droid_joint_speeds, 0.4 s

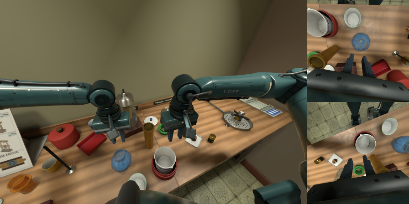R joints 100 46 -93 129 -82 89 -102, 334 -144 994, 1 0 -100, -8 100 0, 30. L joints 106 29 -103 115 101 -79 83, 375 71 978, 0 0 -100, 0 100 0, 25. Torso joints 389. Base. Camera 115 -17 1332, 79 -16 -59, -19 -98 0

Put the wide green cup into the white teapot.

[-0.13, -0.78, -0.10, 0.00, -0.20, -0.18, 0.77, 0.73, -0.06, 0.30, -0.10, -0.47, -0.03, -0.04, -0.77, 0.83, -0.003, 0.000, 0.000, 0.000]
